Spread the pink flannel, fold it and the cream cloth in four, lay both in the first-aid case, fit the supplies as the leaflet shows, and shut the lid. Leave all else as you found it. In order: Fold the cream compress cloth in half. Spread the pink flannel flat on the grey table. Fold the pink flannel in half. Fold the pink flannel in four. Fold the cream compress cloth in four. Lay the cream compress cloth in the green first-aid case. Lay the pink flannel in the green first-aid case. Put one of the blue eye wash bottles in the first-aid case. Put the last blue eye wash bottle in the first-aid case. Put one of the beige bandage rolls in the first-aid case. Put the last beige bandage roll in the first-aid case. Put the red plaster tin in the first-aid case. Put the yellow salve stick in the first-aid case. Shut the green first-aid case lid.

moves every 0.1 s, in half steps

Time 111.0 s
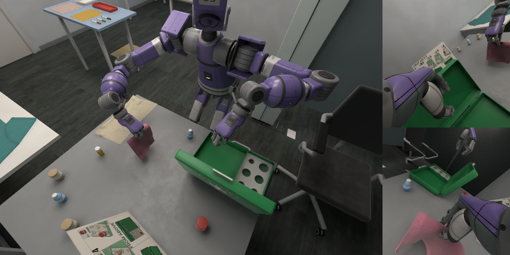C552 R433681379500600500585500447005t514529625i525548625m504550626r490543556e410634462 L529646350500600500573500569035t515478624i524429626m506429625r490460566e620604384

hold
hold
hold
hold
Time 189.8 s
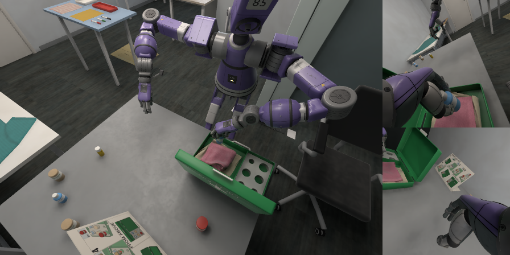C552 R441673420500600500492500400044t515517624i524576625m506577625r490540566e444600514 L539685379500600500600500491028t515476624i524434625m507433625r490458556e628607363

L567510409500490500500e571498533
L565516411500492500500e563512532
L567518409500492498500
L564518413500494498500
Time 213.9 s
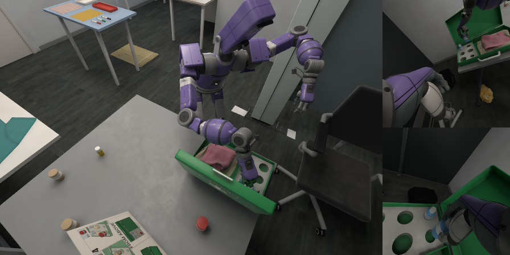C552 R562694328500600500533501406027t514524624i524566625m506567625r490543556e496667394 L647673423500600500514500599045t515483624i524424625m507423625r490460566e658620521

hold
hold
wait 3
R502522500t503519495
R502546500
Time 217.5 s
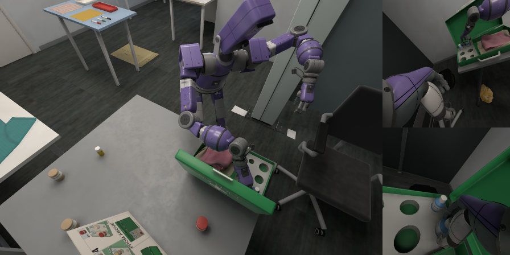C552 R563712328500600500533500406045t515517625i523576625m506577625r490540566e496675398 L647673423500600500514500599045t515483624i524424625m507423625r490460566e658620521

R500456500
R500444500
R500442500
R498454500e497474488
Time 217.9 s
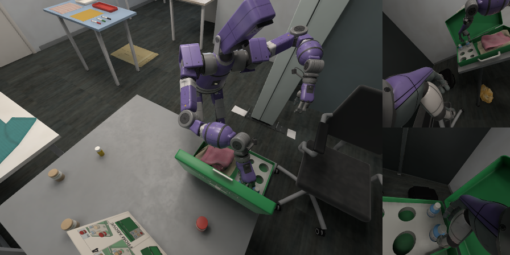C552 R563701328500600500533500406045t515517625i523576625m506577625r490540566e496671396 L647673423500600500514500599045t515483624i524424625m507423625r490460566e658620521

R500468500
hold
hold
hold
hold
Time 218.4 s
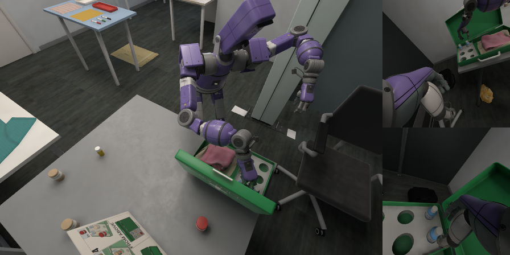C552 R563697328500600500533500406045t515517625i523576625m506577625r490540566e496668394 L647673423500600500514500599045t515483624i524424625m507423625r490460566e658620521

R482494514t500497500i500503500m500502500
R463488529t500491500i500509500m500508500
R443482542t500489500i500511500m500511500
R430478551t500491500i500509500
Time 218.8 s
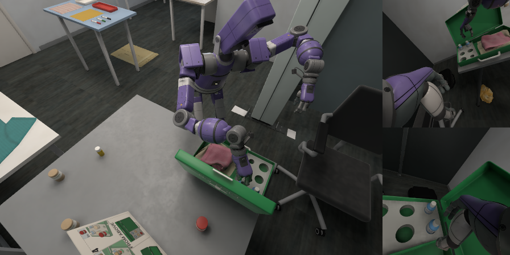C552 R556694333500600500533500406059t515510625i523584625m506584625r490540566e488670396 L647673423500600500514500599045t515483624i524424625m507423625r490460566e658620521

R420476556
R419474559
R419474559
R419474559e415492531
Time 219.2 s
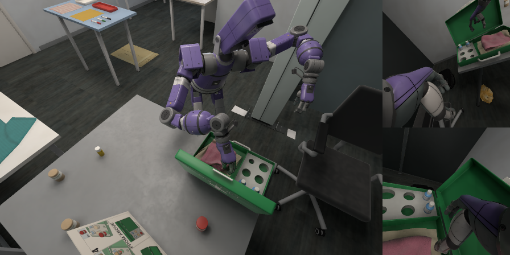C552 R541690344500600499533499406068t515505625i523588625m506588625r490540566e470672401 L647673423500600500514500599045t515483624i524424625m507423625r490460566e658620521

R419474559
R419474561
R419474561502498500500
R419474559
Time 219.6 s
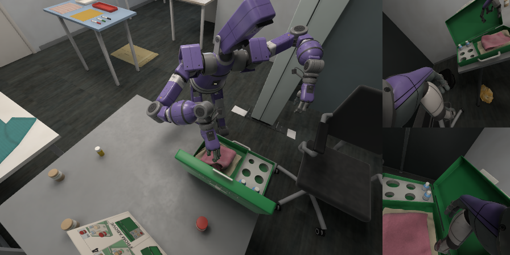C552 R522684359500600499533499406068t515505625i523588625m506588625r490540566e452670410 L647673423500600500514500599045t515483624i524424625m507423625r490460566e658620521

R421474558
R428476553
R441480542
R457486530
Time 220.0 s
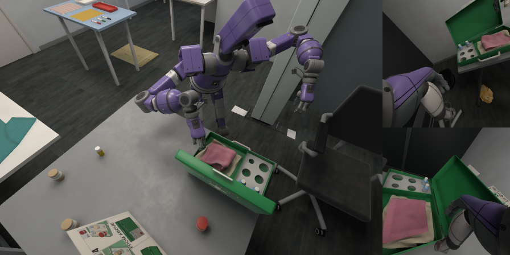C552 R507679370501600499534499406068t515505625i523588625m506588625r490540566e436663422 L647673423500600500514500599045t515483624i524424625m507423625r490460566e658620521

R478494515
hold
R500500500
R500500500500500502500
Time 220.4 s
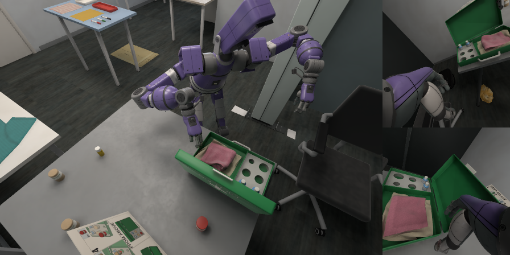C552 R504678372500600500534500406068t515505625i523588625m506588625r490540566e433661425 L647673423500600500514500599045t515483624i524424625m507423625r490460566e658620521

R500500500
hold
hold
B500499499
B501496497
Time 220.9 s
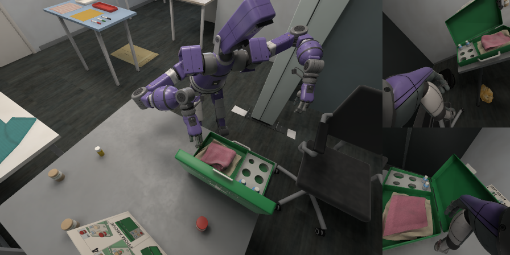C552 R504678372500600500534500406068t515505625i523588625m506588625r490540566e433661425 L647673423500600500514500599045t515483624i524424625m507423625r490460566e658620521

B502492493
B504487489
B505483485
B505479483
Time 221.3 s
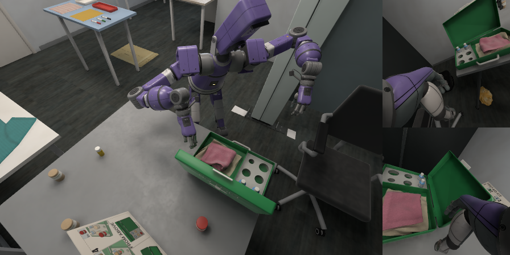C552 R497678371500600500531500405068t515505625i523588625m506588625r490540566e426661426 L641673419500600500516500599045t515483624i524424625m507423625r490460566e654620514

B506476480
B507472476
B507470474
B508467472
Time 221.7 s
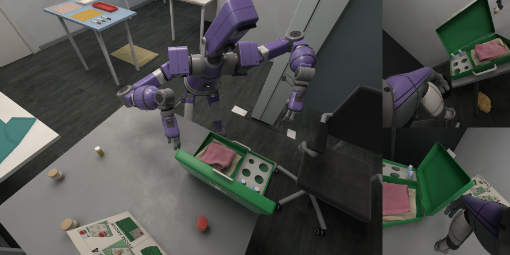C552 R476678369500600500524500403068t515505625i523588625m506588625r490540566e411661428 L623674405500600500524500597045t515483624i524424625m507423625r490460566e644620501

B508465471
B509463469
B509462467
B509461466
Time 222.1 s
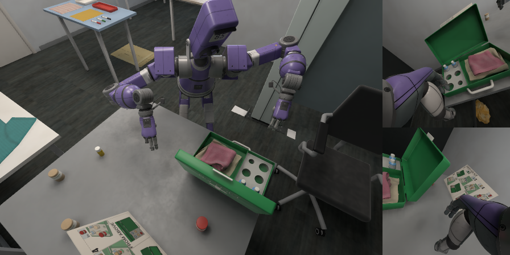C552 R450678369500600500515500401068t515505625i523588625m506588625r490540566e391661434 L600673391500600500532500595045t515483624i524424625m507423625r490460566e629620485

B509461466
B509461467
B509462467
B509464469
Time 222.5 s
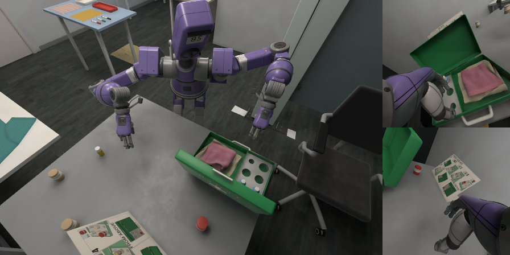C552 R421678371500600500505500400068t515505625i523588625m506588625r490540566e369661442 L573673379500600500542500591045t515483624i524424625m507423625r490460566e612620469

B508466471
B508468473
B507471475
B507473477
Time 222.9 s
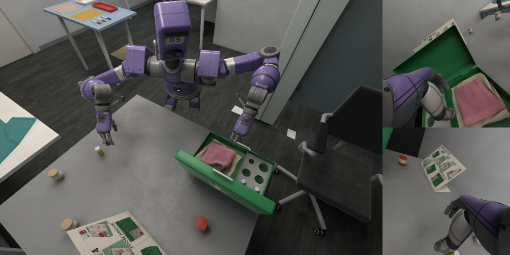C552 R398678375500600500497500400068t515505625i523588625m506588625r490540566e352661450 L550673370500600500549500587045t515483624i524424625m507423625r490460566e596620457

B506477480
B505481483
B504485487
B503489491
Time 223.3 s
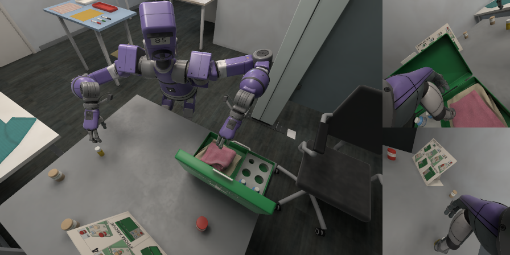C552 R384678379500600500492500400068t515505625i523588625m506588625r490540566e342661456 L536673366500600500553500585045t515483624i524424625m507423625r490460566e586620450

B501493494
hold
hold
hold
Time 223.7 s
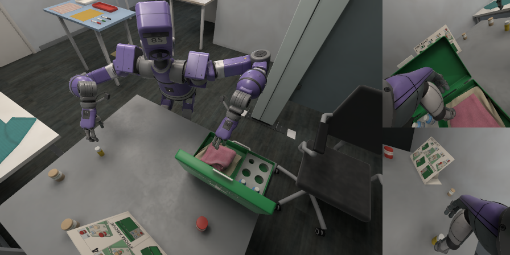C552 R381678380500600500491500400068t515505625i523588625m506588625r490540566e340661457 L533673365500600500554500584045t515483624i524424625m507423625r490460566e584620449

hold
hold
hold
hold
R482506488
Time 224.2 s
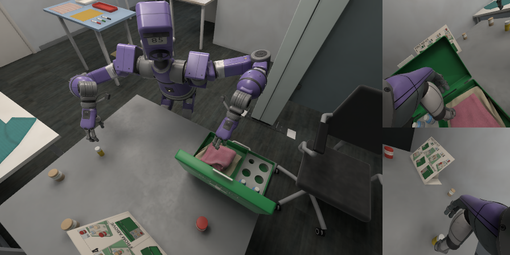C552 R382678380500600500491500400068t515505625i523588625m506588625r490540566e340661457 L533673365500600500554500584045t515483624i524424625m507423625r490460566e584620449

R464514474
R447520460
R433526450
R425528445
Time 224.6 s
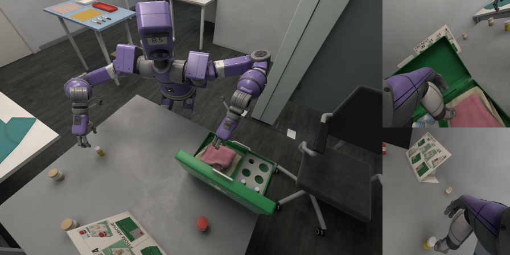C552 R371682372500600500491500400068t515505625i523588625m506588625r490540566e340662458 L533673365500600500554500584045t515483624i524424625m507423625r490460566e584620449

R423530445
R422530443
R422530443498498500500
R420530442
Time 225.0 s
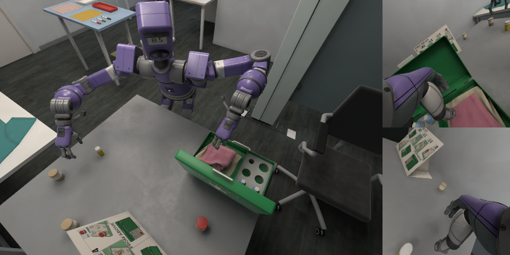C552 R354688360500600500492500400068t515505625i523588625m506588625r490540566e342664453 L533673365500600500554500584045t515483624i524424625m507423625r490460566e584620449

R422528443
R422528443
R424528443
R424528443
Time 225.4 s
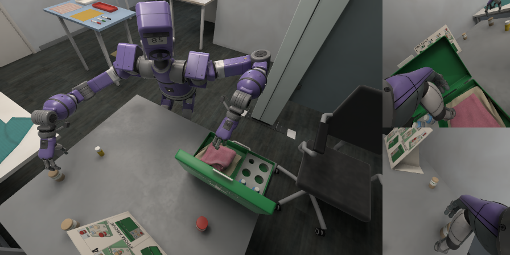C552 R337694348501600500492500400068t515505625i523588625m506588625r490540566e346666443 L533673365500600500554500584045t515483624i524424625m507423625r490460566e584620449

R431526448
R446520458
R462514469
R480506484
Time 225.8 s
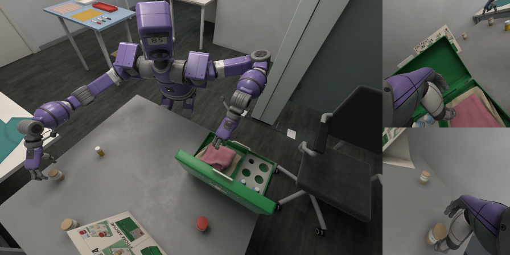C552 R325699339501600500492500400068t515505625i523588625m506588625r490540566e351664431 L533673365500600500554500584045t515483624i524424625m507423625r490460566e584620449

hold
hold
hold
hold
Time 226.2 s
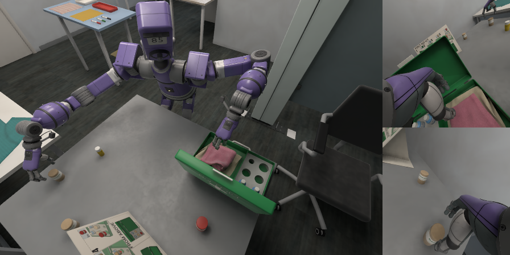C552 R324699338500600500492500400068t515505625i523588625m506588625r490540566e351663430 L533673365500600500554500584045t515483624i524424625m507423625r490460566e584620449

hold
R500500500500498500500
hold
hold
R502516502t500503500i500496500m500497500
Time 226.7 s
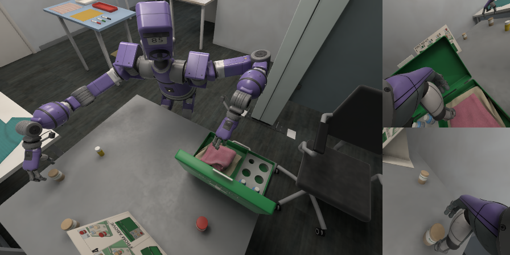C552 R324699338500600500493500400068t515505625i523588625m506588625r490540566e351663430 L533673365500600500554500584045t515483624i524424625m507423625r490460566e584620449

R505534505t500505500i500494500m500495500
R505542505
R500540502t500504500i500494500m500495500
R500540500t500504500i500495500m500495500
